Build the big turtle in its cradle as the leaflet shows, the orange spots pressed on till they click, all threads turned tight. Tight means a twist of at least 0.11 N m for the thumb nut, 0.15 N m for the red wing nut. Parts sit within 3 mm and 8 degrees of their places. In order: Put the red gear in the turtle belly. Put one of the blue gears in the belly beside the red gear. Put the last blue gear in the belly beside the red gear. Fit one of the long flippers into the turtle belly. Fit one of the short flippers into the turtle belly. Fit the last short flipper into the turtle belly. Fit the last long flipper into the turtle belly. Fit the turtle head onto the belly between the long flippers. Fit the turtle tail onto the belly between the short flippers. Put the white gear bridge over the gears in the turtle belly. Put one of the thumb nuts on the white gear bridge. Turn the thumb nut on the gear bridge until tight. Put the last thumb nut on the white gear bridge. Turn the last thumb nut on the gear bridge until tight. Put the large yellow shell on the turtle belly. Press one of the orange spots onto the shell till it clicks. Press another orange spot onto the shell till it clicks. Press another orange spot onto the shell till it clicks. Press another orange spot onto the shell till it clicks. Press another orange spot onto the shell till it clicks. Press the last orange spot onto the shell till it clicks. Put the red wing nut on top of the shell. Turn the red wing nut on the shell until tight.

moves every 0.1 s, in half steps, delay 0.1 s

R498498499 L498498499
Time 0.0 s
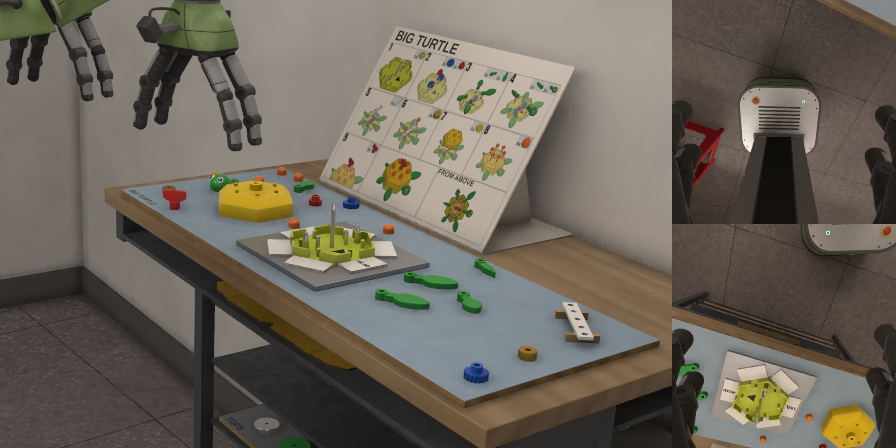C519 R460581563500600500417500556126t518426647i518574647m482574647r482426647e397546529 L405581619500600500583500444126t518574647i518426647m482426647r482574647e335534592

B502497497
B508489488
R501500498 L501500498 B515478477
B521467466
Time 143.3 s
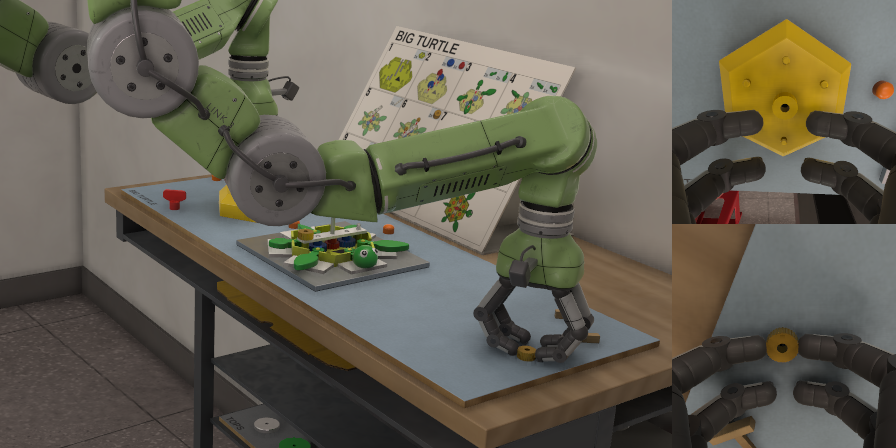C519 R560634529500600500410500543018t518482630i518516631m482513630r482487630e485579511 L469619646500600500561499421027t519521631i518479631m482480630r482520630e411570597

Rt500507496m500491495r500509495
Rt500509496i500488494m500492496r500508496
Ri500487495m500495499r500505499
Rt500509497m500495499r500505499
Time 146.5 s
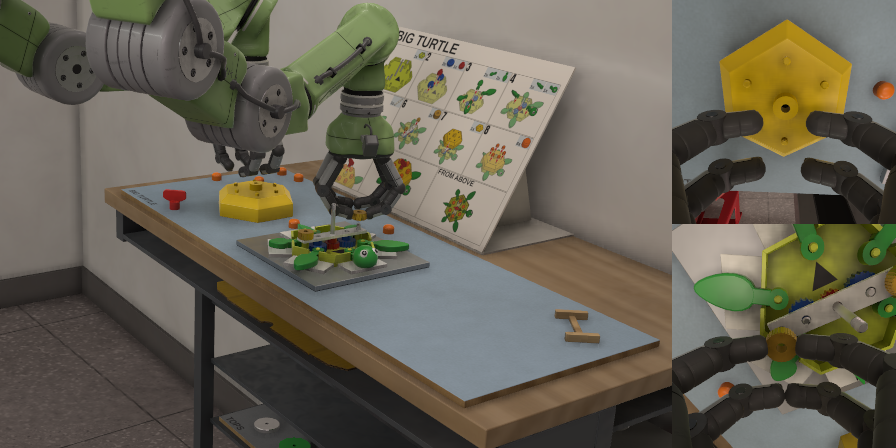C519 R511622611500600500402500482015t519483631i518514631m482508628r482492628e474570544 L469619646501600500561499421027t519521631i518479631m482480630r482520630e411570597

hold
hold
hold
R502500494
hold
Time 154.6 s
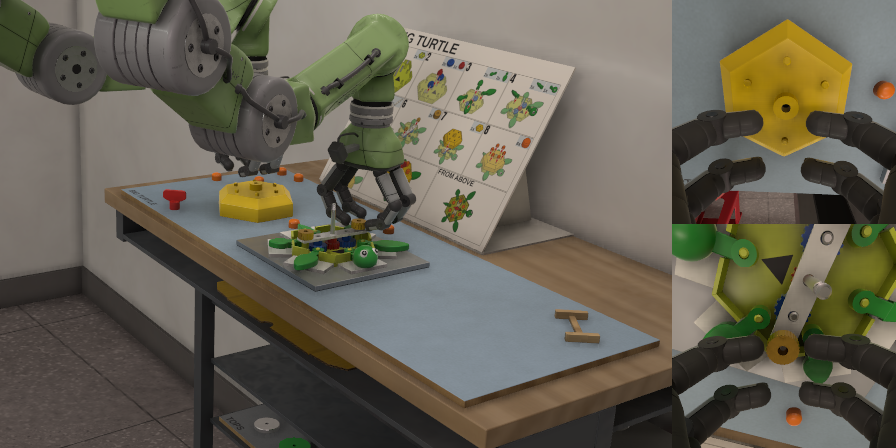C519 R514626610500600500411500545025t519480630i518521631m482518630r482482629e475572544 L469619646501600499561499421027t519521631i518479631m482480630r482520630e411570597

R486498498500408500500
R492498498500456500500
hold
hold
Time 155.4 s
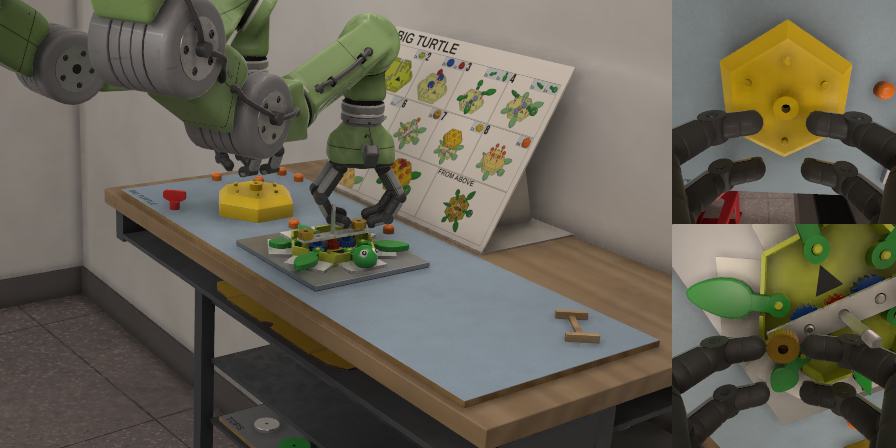C519 R511625611500600500402500482017t519484631i518517631m482516630r482484630e474572544 L469619646501600499561499421027t519521631i518479631m482480630r482520630e411570597

Rt500499500i500499500m500499500r500500501
R499500498500502500500t500502498i500495497m500496498r500503498
R501500498500510500500t500505496i500491494m500492495r500508495
R507500498500552500500t500508495i500488493m500489493r500511493
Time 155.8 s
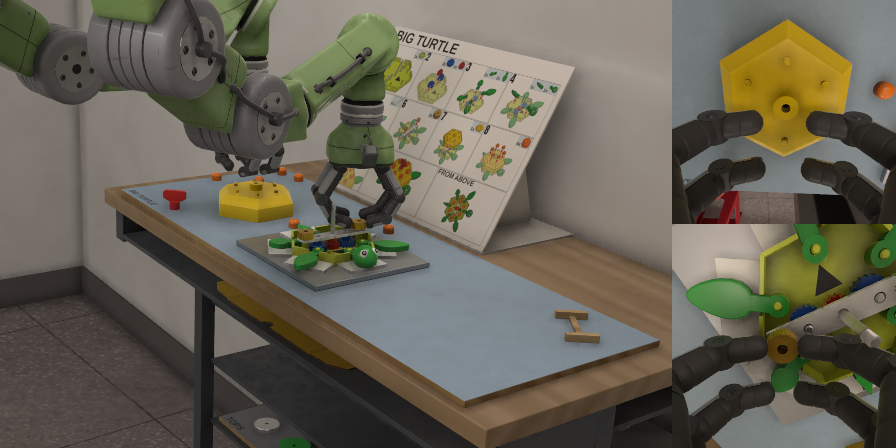C519 R511626611500600500401500484016t519483630i518516630m482513630r482486630e474572544 L469619646501600499561499421027t519521631i518479631m482480630r482520630e411570597

R516498496502596501500i500489495m500492496r500508496
R517498492502614501500t500509496i500488495m500495498r500506498
R515498490500618500500
R512498487500618500500m500496499
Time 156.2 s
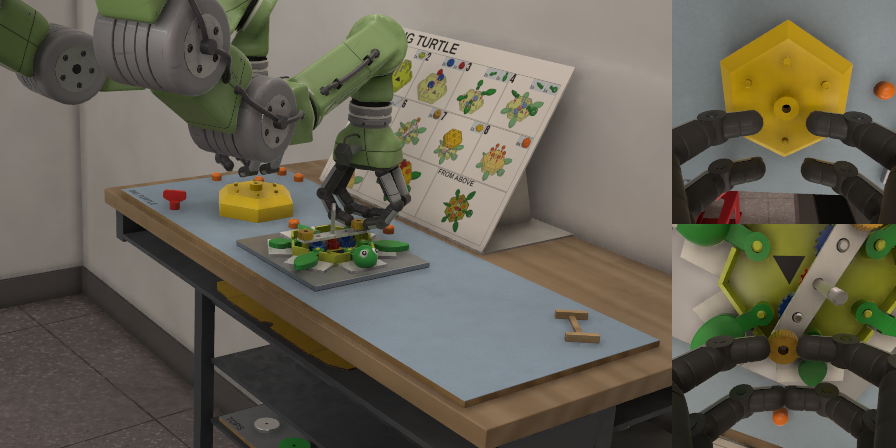C519 R515626610500600500421500561014t519485630i518515630m482506626r482494626e475573544 L469619646501600499561499421027t519521631i518479631m482480630r482520630e411570597

R511498484500618500500i500487494
R507498481500618500500
R503500480500618500500t499507497i500489495m500497499r500503499
R499500481500618500500m500498499r500502499
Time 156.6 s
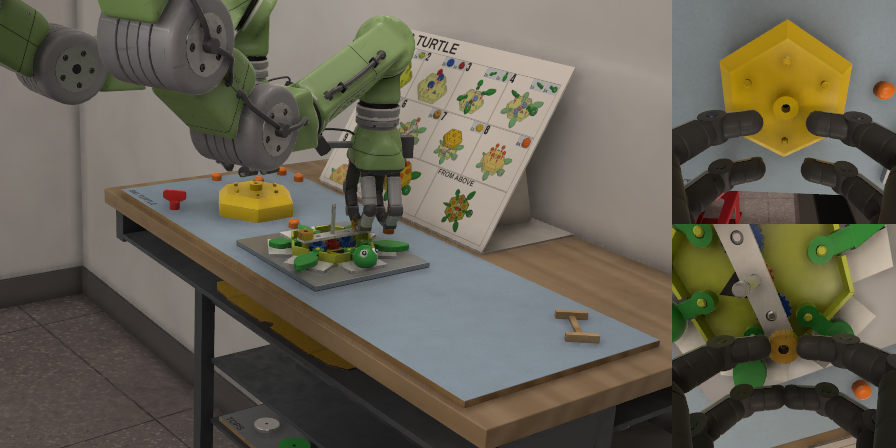C519 R516626607500600500487500599014t519485630i518515630m482506627r482493627e476575543 L469619646501600499561499421027t519521631i518479631m482480630r482520630e411570597

R495500482500610500500t500506497i500490495m500499499r500501499
R497500489500568500500i500491496m500499500r500501500
R500500494500524500500t500505497m500500501
R499498498500504500500r500501500
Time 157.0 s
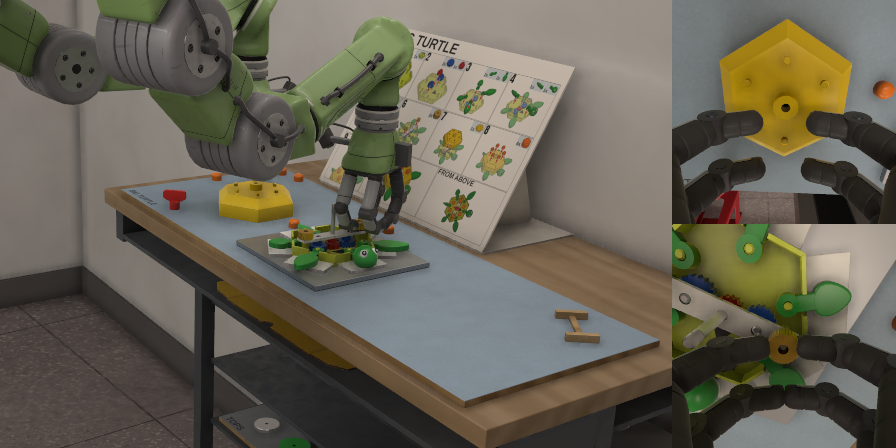C519 R516626604500600500549500587014t519485630i518515630m482507627r482493627e475577540 L469619646501600499561499421027t519521631i518479631m482480630r482520630e411570597

hold
Rt500504498i500494497r500500499
R501500498500496500500t500501500i500498500r500500499
R501500498500486500500t501500500i500501500m500501500r500499500
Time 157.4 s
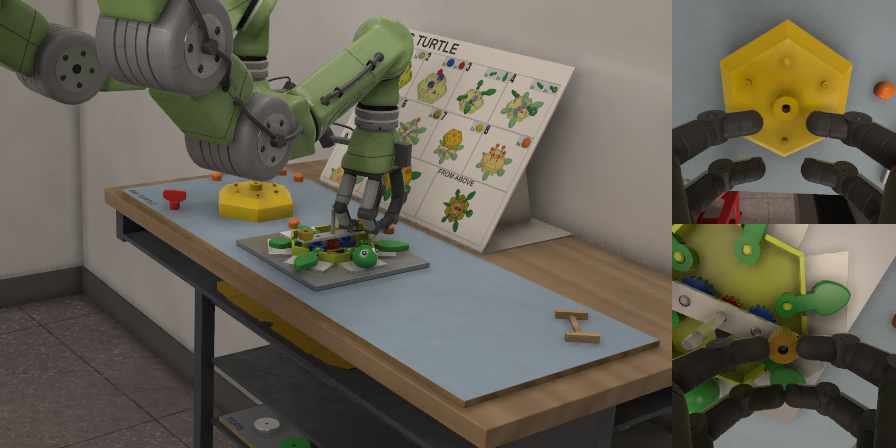C519 R516626605500600500549500587015t518485630i518516630m482507628r482493627e475577540 L469619646501600499561499421027t519521631i518479631m482480630r482520630e411570597

R503498505500448500500t500499500i500501500r500499500
R503500513500406500500t500498500i500502500m500503500r500498501
R500500516500386500500t500497500i500502500m500503500r500497501
R496498515501382498500t500495500i500505500m500507501r500493501
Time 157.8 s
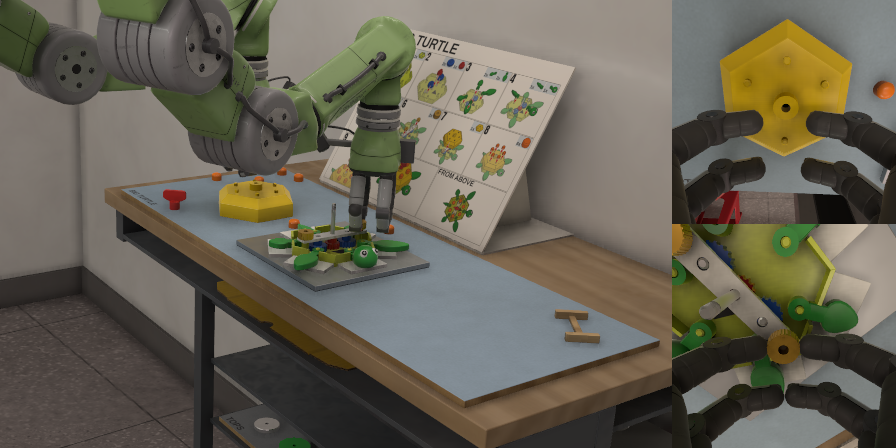C519 R516626607500600500502500600019t518482631i518518631m482509628r482491628e476576542 L469619646501600499561499421027t519521631i518479631m482480630r482520630e411570597

R492498514501380498500t500497500i500503500m500509502r500491502
R489498511500380500500t500499500i500501500m500508502r500492502
R487496511500382500500t500501500i500499500
R483498508500382500500m500503501r500497501
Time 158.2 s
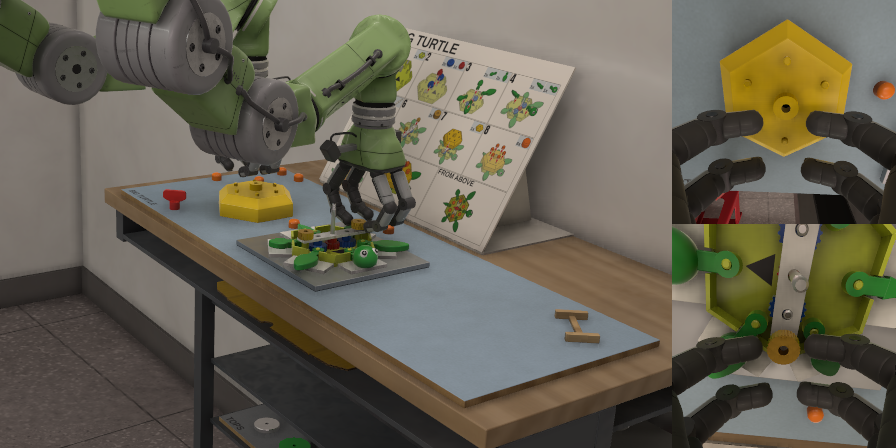C519 R515626610500600500423500563025t518479631i518521631m482517630r482483630e476573544 L469619646501600499561499421027t519521631i518479631m482480630r482520630e411570597

R482500503500382500500t500501500
R484498500500390500500
R488498497500432500500
R495498496500476500500
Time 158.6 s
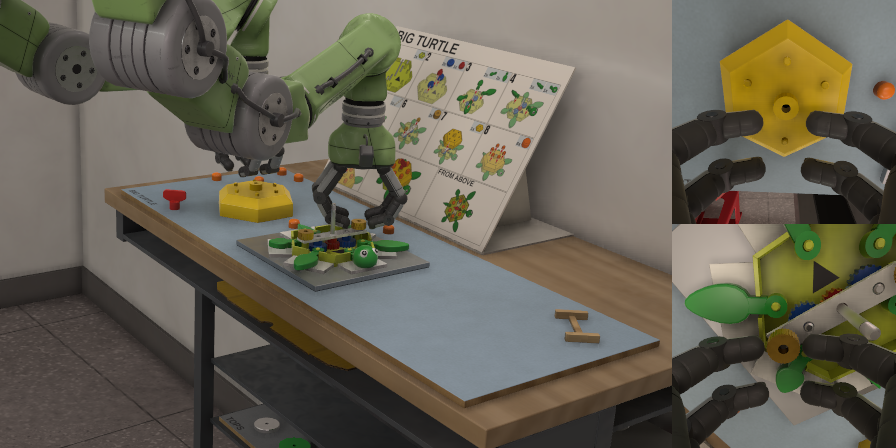C519 R511626611500600500401500483024t518480631i518520631m482519630r482481630e474572544 L469619646501600499561499421027t519521631i518479631m482480630r482520630e411570597

hold
hold
Rt500503500i500497500m500498501r500502501
R501498498500502500500t500505500i500495500m500495501r500504501
Rt500505500i500495500m500495500r500505500
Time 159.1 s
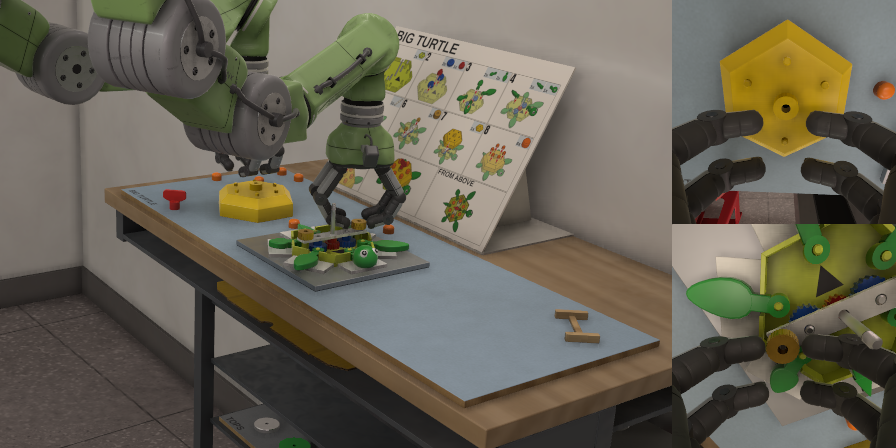C519 R511626611500600500402500482021t518482631i518519631m482518631r482482631e474572544 L469619646501600499561499421027t519521631i518479631m482480630r482520630e411570597

R501500498500502500500t500501500i500495500m500494500r500505500
R499500498500504500500t500500498i500497498m500497498r500503498
R501500498500512500500t500503497i500492495m500494496r500506496
R507500498502550501500t500507496i500488493m500491494r500509494
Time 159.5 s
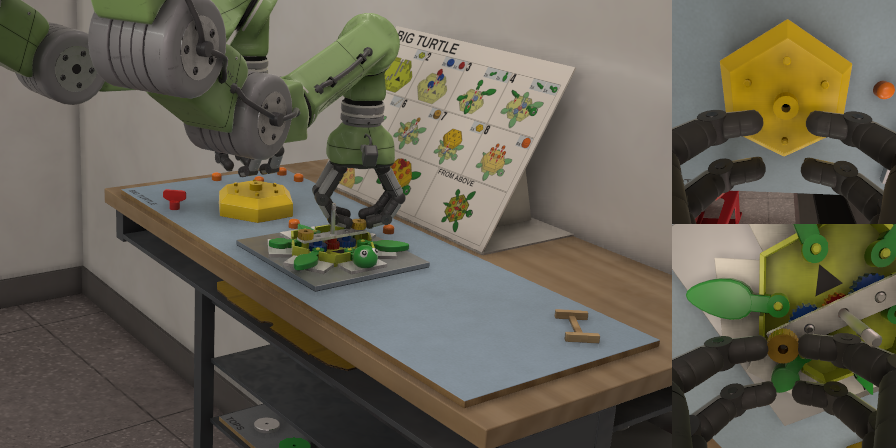C519 R511626611500600500401500485017t518483630i518516631m482513630r482487630e474572544 L469619646501600499561499421027t519521631i518479631m482480630r482520630e411570597

R516498496502594501500m500492495
R517498492500614500500t500509497i500488495m500493497r500507497
R515498490500618500500t500509496i500487494
R514498487500618500500
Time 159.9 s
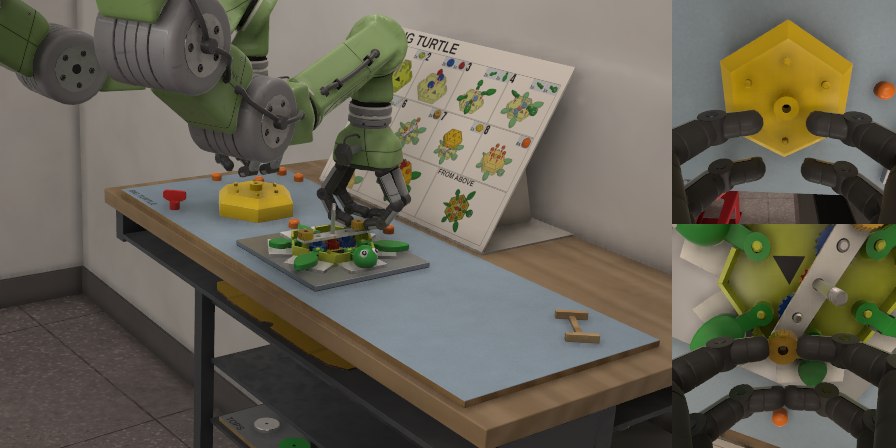C519 R515626610500600500421500561014t518485630i518515630m482506626r482493626e475573544 L469619646501600499561499421027t519521631i518479631m482480630r482520630e411570597

R511498484500618500500
R507498481500618500500
R503498480500620500500t500507496i500489494m500498499r500502499
R499500481500618500500t500506497i500489495r500502500
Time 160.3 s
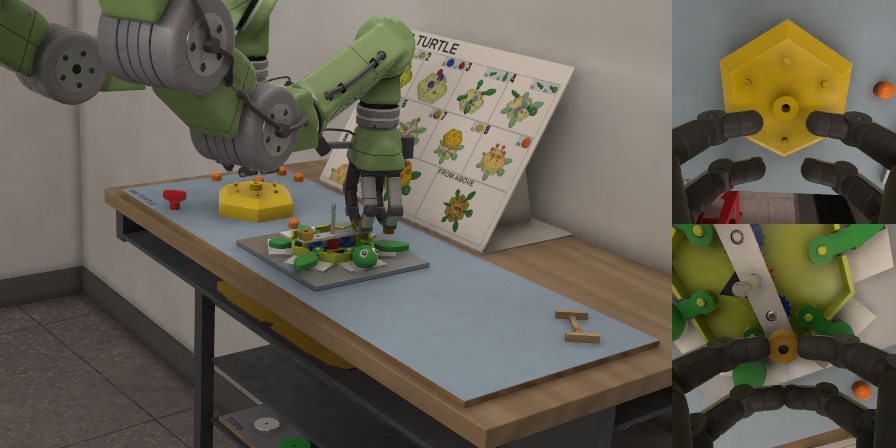C519 R516626607500600500499500600014t518485630i518515630m482506627r482493626e476575542 L469619646501600499561499421027t519521631i518479631m482480630r482520630e411570597

R497500482500610500500i500490495m500499500r500501500
R497498489500568500500t500505497i500491496
R497498495500524500500
R499500498t500505498m500499500r500500501
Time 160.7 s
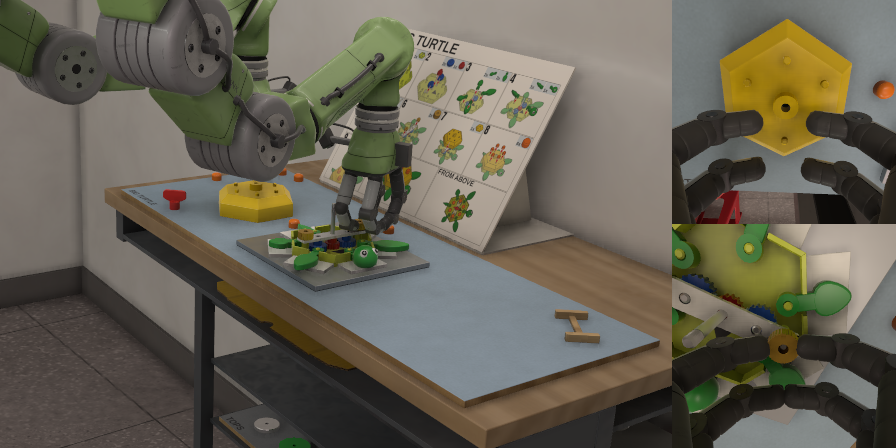C519 R516626604500600500549500587015t518485630i518515631m482506627r482493627e475577540 L469619646501600499561499421027t519521631i518479631m482480630r482520630e411570597

Ri500492496m500501500
Rt500504498i500494497m500501500
R501498498500498500500t500501499i500498499m500500499r500500499
R500498500500488500500t500499500i500501500
R502500507500446500500t500499500i500501500m500501500r500499499
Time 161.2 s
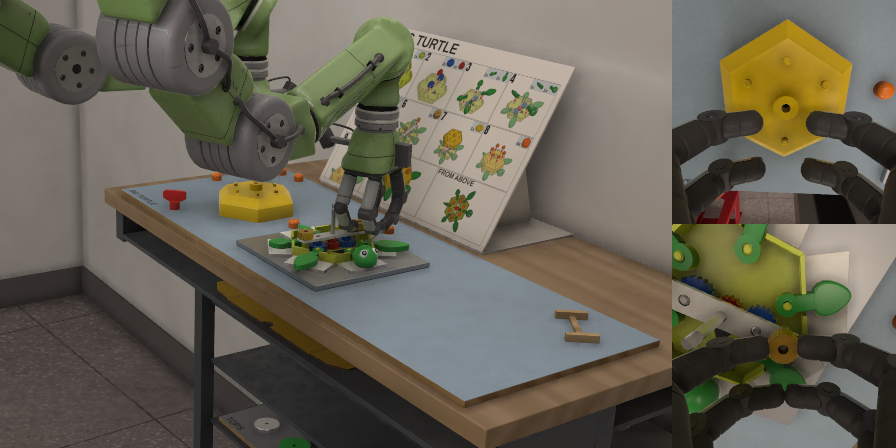C519 R516626605500600500549500587015t518484631i518516631m482508627r482493628e475577540 L469619646501600499561499421027t519521631i518479631m482480630r482520630e411570597

R503500513500404500500t500498500i500502500m500502500r500498500
R500498515501386498500t500498500i500502500m500503500r500497500
R496498515501382498500t500495500i500504500m500507501r500493501
R492498514500382500500t500497500i500503500m500509502r500492502
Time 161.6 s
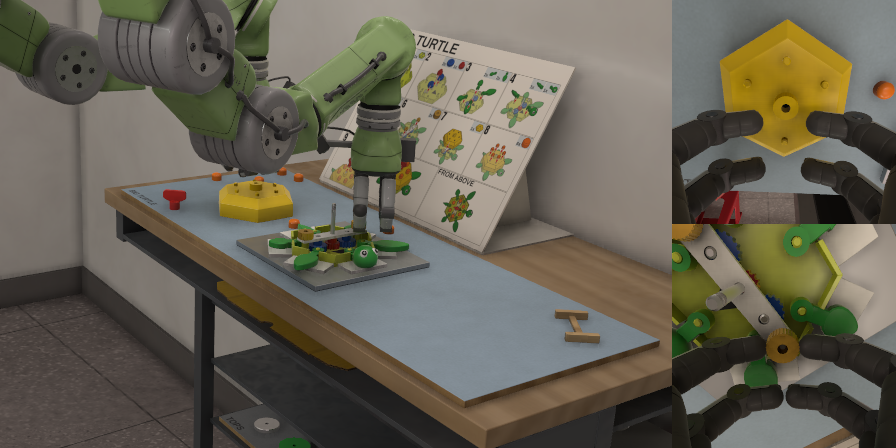C519 R516626607500600500490500600020t518482631i518518631m482509627r482491627e476575542 L469619646501600499561499421027t519521631i518479631m482480630r482520630e411570597

R488498513500382500500t500499500i500501500m500508503r500492503
R485498508500382500500t500501500
R484498506500382500500m500503502
R482498503500380500500t500501500r500498501
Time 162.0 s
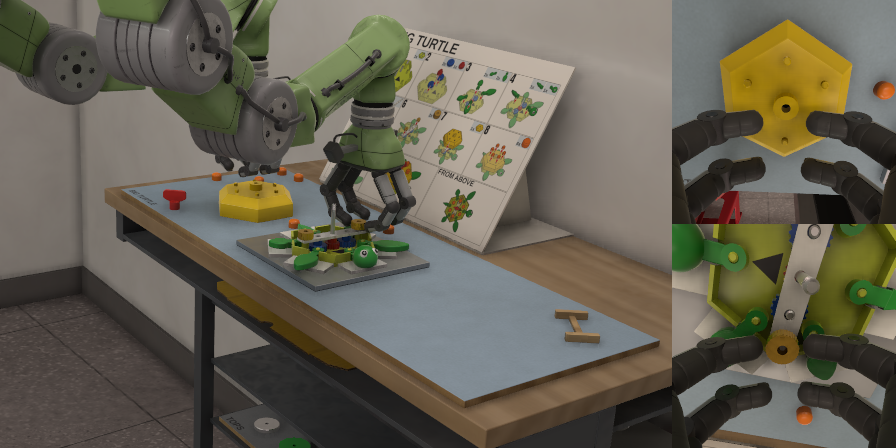C519 R514626610500600500416500555025t518479631i518520631m482517630r482483630e475573544 L469619646501600499561499421027t519521631i518479631m482480630r482520630e411570597

R484500500500390500500
R490498497500432500500m500501500
hold
R499498498
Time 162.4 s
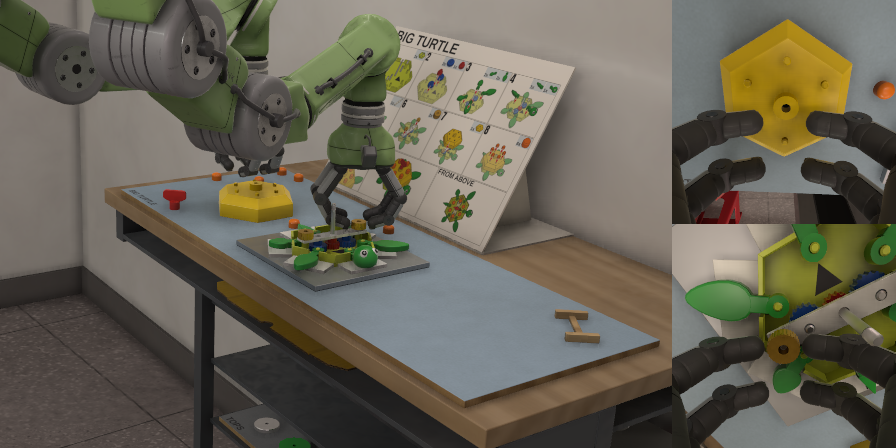C519 R511626611500600500401500483024t518480631i518520631m482519631r482481631e474572544 L469619646501600499561499421027t519521631i518479631m482480630r482520630e411570597

R499500498500500500500
hold
Rt500503500i500497500m500497500r500503500
Rt500505500i500495500m500495500r500505500
R501498498500502500500t500505500i500495500m500495500r500505500
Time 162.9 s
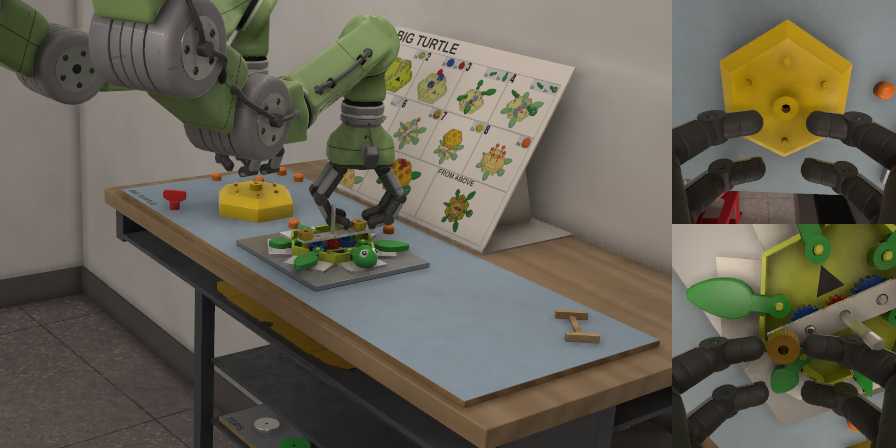C519 R511626611500600500402500482023t518481631i518519631m482519631r482481631e474572544 L469619646501600499561499421027t519521631i518479631m482480630r482520630e411570597

Rt500501500i500495500m500495500r500505500
R499498498500502500500t500500499i500496498m500498499r500502499
Rt500503497i500492495m500494496r500506496
R501498498502510501500t500507495i500488492m500491493r500509493
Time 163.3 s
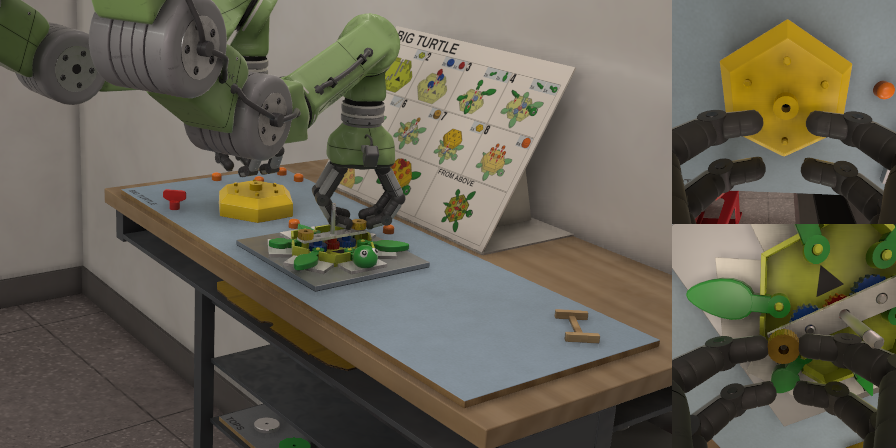C519 R511626611500600500401500483017t518483631i518516632m482514631r482487631e474572544 L469619646501600499561499421027t519521631i518479631m482480630r482520630e411570597

R509498498502552501500m500491495
R515498498500596500500t500509496i500487494m500493497r500507497
R516498494500614500500
R515498490500618500500m500496499
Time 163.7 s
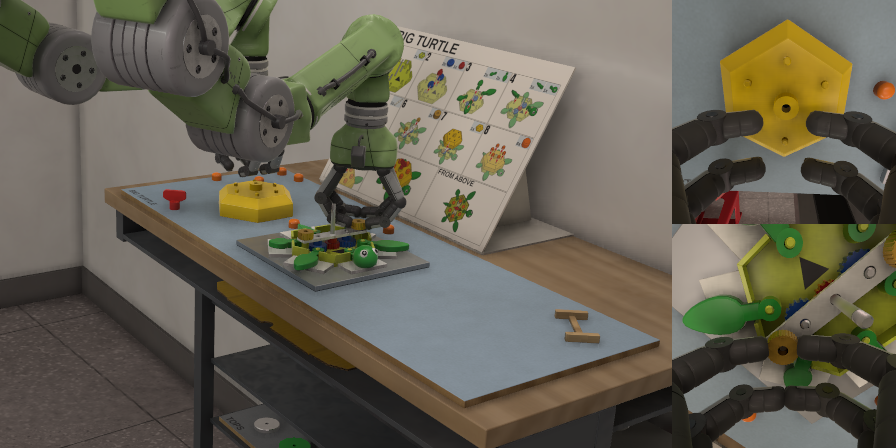C519 R513626611500600500402500521015t518484630i518515630m482506626r482493625e475573544 L469619646501600499561499421027t519521631i518479631m482480630r482520630e411570597

R514498485500618500500
R511498484500618500500r500504499
R507498481500620500500t500507496i500488494m500497499r500503499
R503498480500618500500t500506497i500489495m500498500r500502500
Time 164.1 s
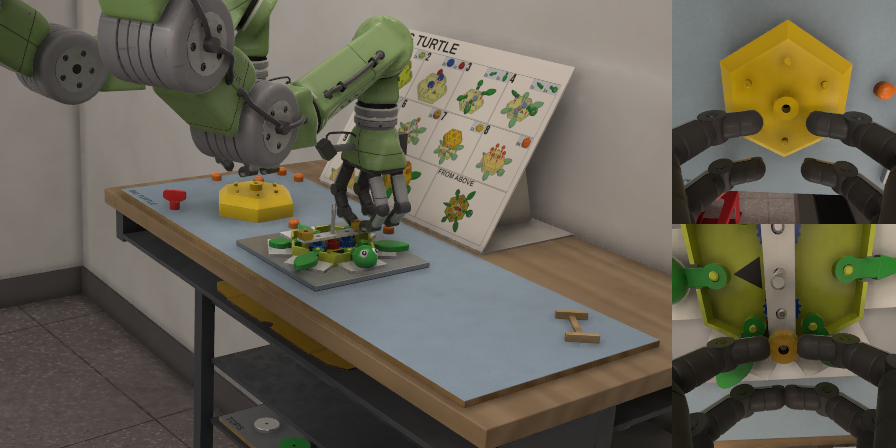C519 R516626608500600500465500594014t518485630i518515631m482507627r482494627e476575543 L469619646501600499561499421027t519521631i518479631m482480630r482520630e411570597

R499500481500618500500t500505497i500490495m500499500r500501500
R495500482500610500500i500491496m500500499r500500501
R496498486500570500500t500504498i500492496m500501500
Rr500499500
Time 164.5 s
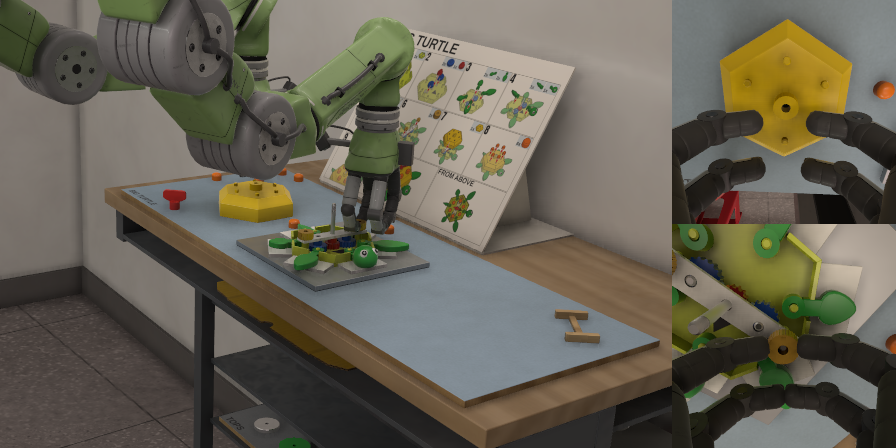C519 R516626605500600500545500589015t518485630i518515631m482507627r482493628e475577540 L469619646501600499561499421027t519521631i518479631m482480630r482520630e411570597

hold
R499500498500500500500
hold
hold
R501498498500496500500i500493497m500499500r500501500
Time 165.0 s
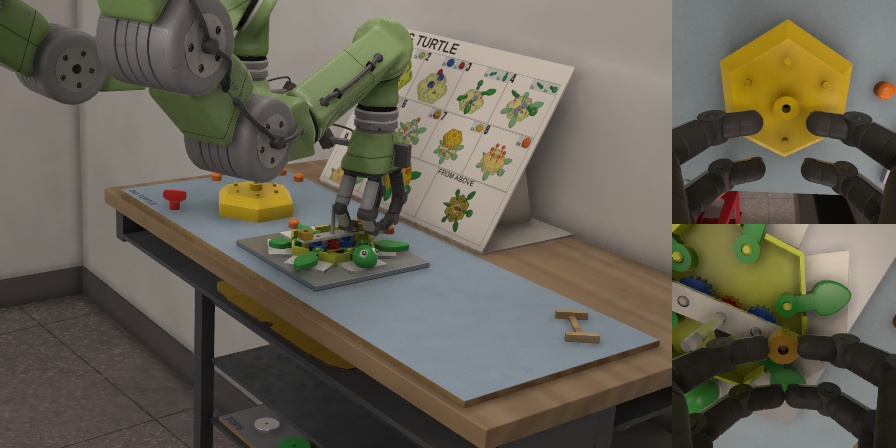C519 R516626604500600500549500587015t518485630i518515631m482508627r482492628e475577540 L469619646501600499561499421027t519521631i518479631m482480630r482520630e411570597

R500498500500486500500t500501499i500497499
R503498505500448500500t500499500i500501500m500501500r500499500
R503498511500406500500t500499500i500501500m500502500r500498500
R500498515500384500500t500498500i500502500m500503500r500497500
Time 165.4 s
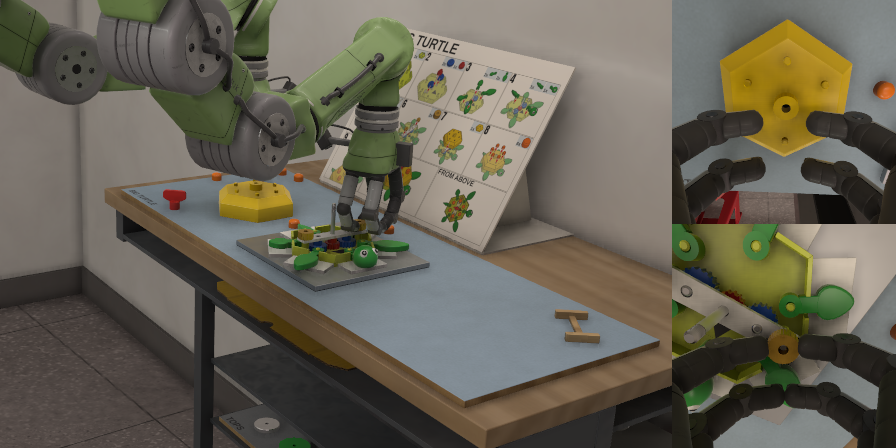C519 R516626605500600500533500594017t518484630i518516631m482508628r482493628e475577541 L469619646501600499561499421027t519521631i518479631m482480630r482520630e411570597

R496498515500380500500t500497500i500502500m500503500r500497500
R492498514500382500500t500496500i500504500m500507501r500493501
R490498514500382500500t500498500i500504499m500508502r500492502
R487500511500382500500i500501499m500507502r500493502
